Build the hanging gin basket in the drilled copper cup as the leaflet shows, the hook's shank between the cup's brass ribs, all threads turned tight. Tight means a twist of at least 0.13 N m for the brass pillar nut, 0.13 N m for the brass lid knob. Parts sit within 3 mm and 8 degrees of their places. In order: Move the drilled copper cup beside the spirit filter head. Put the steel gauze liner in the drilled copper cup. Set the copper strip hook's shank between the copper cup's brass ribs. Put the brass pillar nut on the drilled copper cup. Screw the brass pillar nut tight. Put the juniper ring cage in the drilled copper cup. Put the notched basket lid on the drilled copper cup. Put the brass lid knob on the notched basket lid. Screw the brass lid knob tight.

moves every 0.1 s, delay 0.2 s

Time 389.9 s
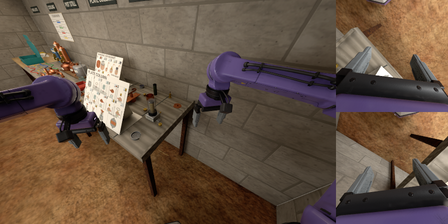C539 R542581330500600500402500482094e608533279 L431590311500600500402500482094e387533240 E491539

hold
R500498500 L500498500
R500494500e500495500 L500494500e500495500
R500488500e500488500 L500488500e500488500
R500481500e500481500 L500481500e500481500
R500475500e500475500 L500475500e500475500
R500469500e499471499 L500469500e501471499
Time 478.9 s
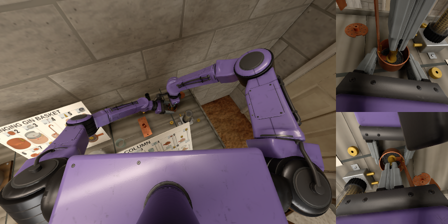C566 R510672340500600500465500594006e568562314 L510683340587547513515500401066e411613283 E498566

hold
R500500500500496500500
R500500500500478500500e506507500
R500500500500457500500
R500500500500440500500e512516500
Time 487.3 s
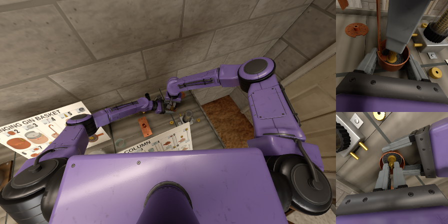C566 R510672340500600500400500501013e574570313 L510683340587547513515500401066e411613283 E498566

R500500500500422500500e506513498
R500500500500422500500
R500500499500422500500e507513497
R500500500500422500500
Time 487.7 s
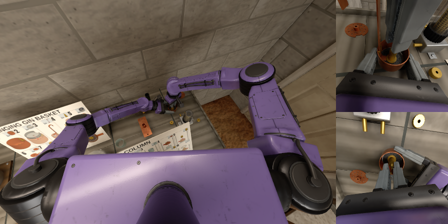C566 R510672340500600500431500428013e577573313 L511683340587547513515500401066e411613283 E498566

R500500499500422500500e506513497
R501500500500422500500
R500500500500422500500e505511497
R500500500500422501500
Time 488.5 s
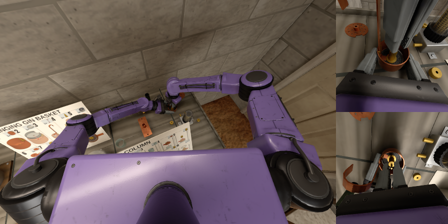C566 R510672340500600499583500444013e580581311 L510683340587547513515500401066e411613283 E498566

R500500500500422501500e504510497
R500499500500422501500
R500500499500422500500e503509497
R500500499500422500500
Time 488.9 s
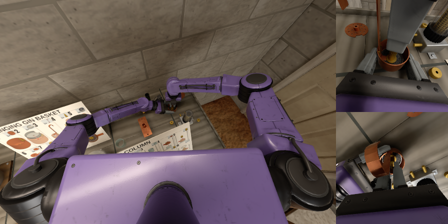C566 R510672340500600500599500513013e580583311 L511683340587547513515500401066e411613283 E498566

R500500500500422500500e502510497
R500500500500426500500
R500500500500445501500
R500500500500467500500
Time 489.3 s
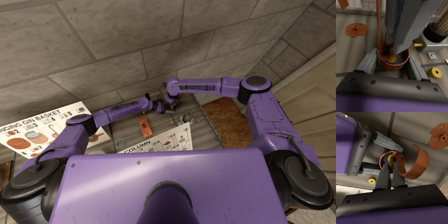C566 R510672340501600500558500581013e581585310 L511683340587547513515500401066e411613283 E498566

hold
hold
hold
hold
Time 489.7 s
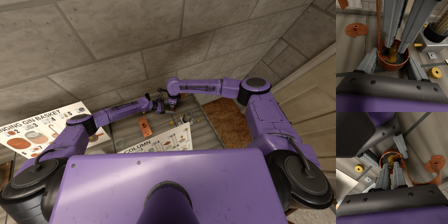C566 R510672340500600500514500599013e581586309 L510683340587547513515500401066e411613283 E498566

R500499500500500501488
hold
hold
R500500499500500500500
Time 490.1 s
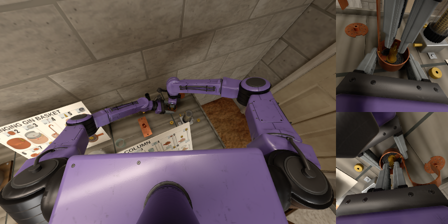C566 R510672340500600500513500599004e582586309 L511683340587547513515500401066e411613283 E498566

R500500499500504500500
R500500499500522500500e500500500
R500500499500543500500
R500500500500561500500e499497501
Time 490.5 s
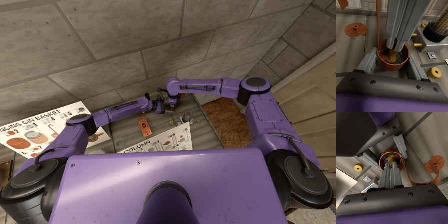C566 R510672340500600500515500599004e582586309 L511683340587547513515500401066e411613283 E498566

R500500500500569500500
R500500500500573500500e498495502
R500500499500574500500
R500500499500574500500e498494502
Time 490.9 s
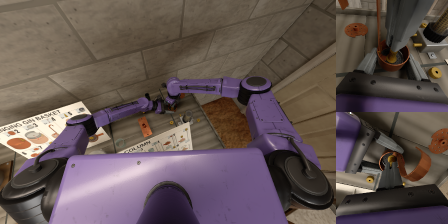C566 R510672340500600500568500574004e581585310 L510683340587547513515500401066e411613283 E498566

R500499499500574500500
R500499499500574500500e498493502
R500499499499574500500
R500499499499574500500e497494502
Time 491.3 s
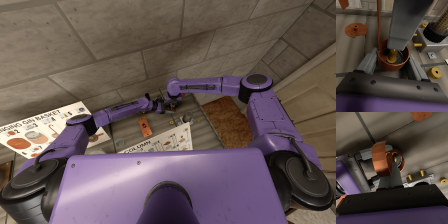C566 R510672340500600500600500505004e581583310 L511683340587547513514500401066e411613283 E498566

R500499500499575500500
R500499500500575500500e497493502
R500499500500575500500
R500499499500574500500e495492503
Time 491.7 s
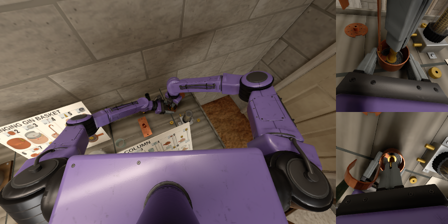C566 R510672340500600500575500433004e580581311 L510683340587547513515500401066e411613283 E498566

R500499499500574500500
R500499499500574500500e494491503
R500499499500574500500
R500499500499574500500e495491502
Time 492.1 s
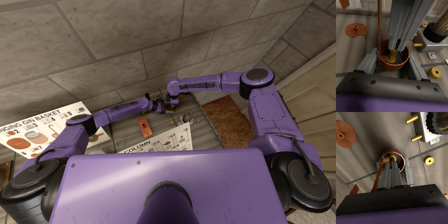C566 R510672340500600500506500400004e579577312 L510683340587547513515500401066e411613283 E498566

R500499500499574500500
R500499500499575500500e494491502
R500499500500575500500
R500499499500575500500e493488502
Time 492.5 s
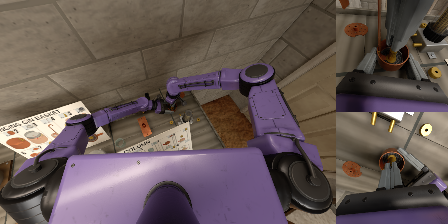C566 R510672340500600500434500425004e577574313 L510683340587547513515500401066e411613283 E498566

R500499499500574500500e493489502
R500499499500574500500
R500499500500571500500e493488501
R500499500500553500500
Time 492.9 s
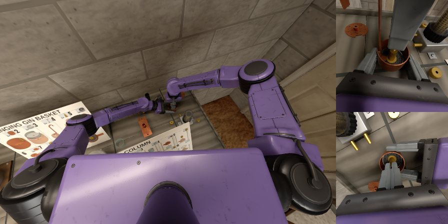C566 R510672340500600500400500493003e575571313 L511683340587547513515500401066e411613283 E498566

hold
hold
hold
hold
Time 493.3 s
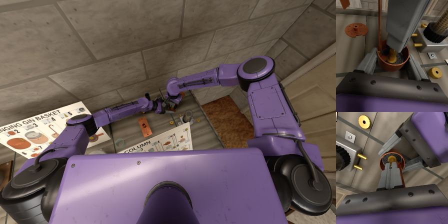C566 R510672340500600500411500546003e573568313 L511683340587547513515500401066e412613283 E498566

hold
R500499500500500500510
hold
hold
hold
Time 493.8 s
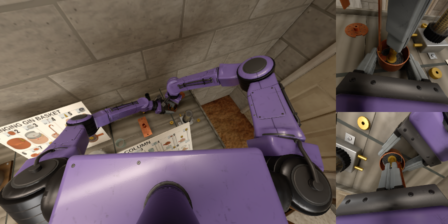C566 R510672340500600500412500547005e573568313 L511683340587547513515500401066e412613283 E498566

R500500500500497500500
R500500500500479500500
R500500500500458500500e505507499
R500500500500440500500e509512498
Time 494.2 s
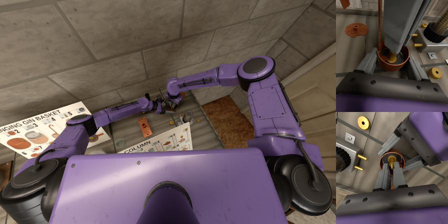C566 R510672340500600500411500546013e573568314 L511683340587547513515500401066e411613283 E498566

R500500500500431500500
R501500499500428500500e509514498
R500500500501427500500
R500500499500426500500e507513498
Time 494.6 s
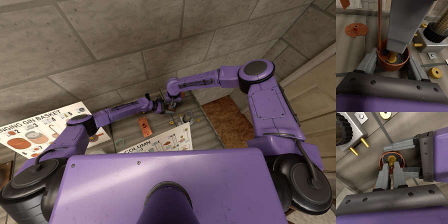C566 R510672340500600499401500489013e574571313 L510683340587547513515500401066e412614283 E498566

R500500500500426500500
R500500500500426500500e508512497
R500500500500426500500
R500500500500426500500e506513497
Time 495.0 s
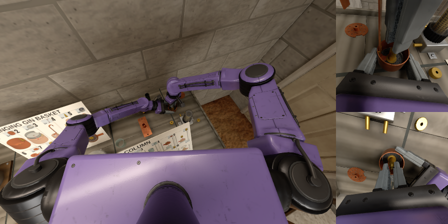C566 R510672340500600500437500423013e577574313 L511683340587547513515500401066e411613283 E498566

R500500500500426500500
R500500500500427500500e506511497
R500500500500427500500
R500500500500427500500e505510497
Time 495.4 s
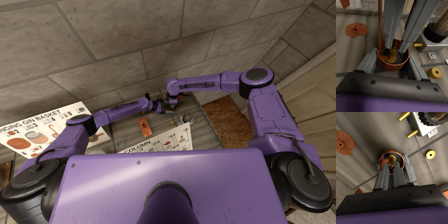C566 R510672340500600500509500400013e578577312 L511683340587547513515500401066e411613283 E498566

R500500500500426500500
R500500499500426500500e504510497
R500500500500430501500
R501500499500448500500
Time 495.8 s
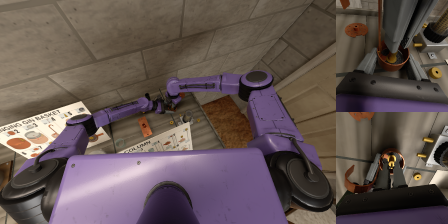C566 R510672340500600500576499435013e579580311 L511683340587547513515500401066e411613283 E498566

R500500500500469501500
hold
R500500500
hold
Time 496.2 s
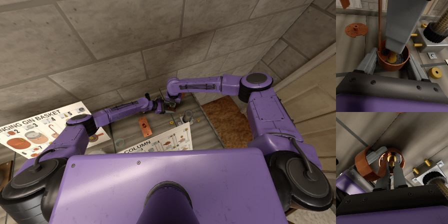C566 R510672340500600500599500483013e580582311 L510683340587547513515500401066e411613283 E498566

hold
R500500500500500500508
hold
hold
hold
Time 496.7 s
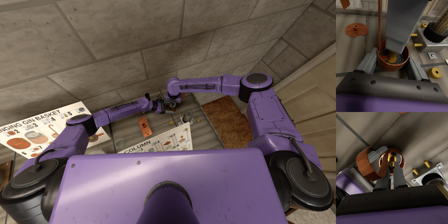C566 R510672340500600500599500485022e581582311 L511683340587547513515500401066e411613283 E498566

R500500500501500500500
R500500500506499499500
R500501500511495499500
R500503499516485499500e508499498
R500505499518472499500
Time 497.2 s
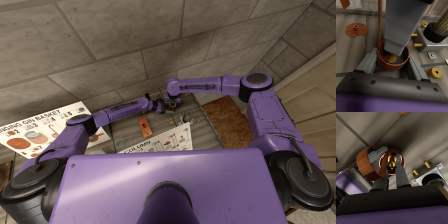C566 R510672340500600502599500485021e581582311 L511683340587547513515500401066e411613283 E498566

R500506499515460500500
R500507500511452501500e518503494
R500507500506448502500e519505493
R501508499503447502500e519507492
